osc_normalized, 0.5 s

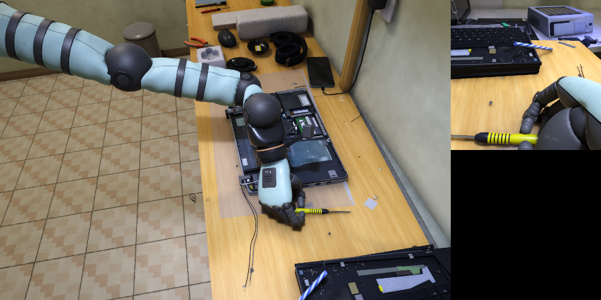R 655 -306 -2, 48 -15 -86, -45 -89 -10, 0, tips 16 34 108, 22 55 110, 5 43 74, -11 40 66, -27 38 60. Base. Camera 495 -667 610, 2 69 -73, 99 -12 -8

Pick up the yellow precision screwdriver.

[0.003, 0.003, 0.122, 0.000, 0.000, 0.000, 1.00, 0.000, 0.029, -0.005, -0.001, -0.013, -0.002, 0.000, -0.001, -0.039, 0.000, 0.001, -0.025, 0.000, 0.000, -0.022, 0.000, 0.000, 0.000]
